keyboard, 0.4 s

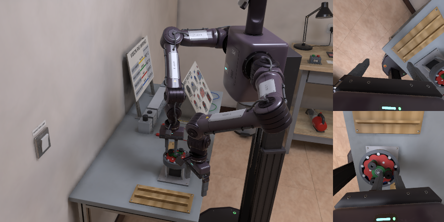R 51 930 1357, 0 100 0, -99 0 12, 29. L 144 898 1076, 1 100 1, -47 0 88, 109. Base. Camera 1069, 1 47 88, 100 -3 0

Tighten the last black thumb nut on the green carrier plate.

R> q47
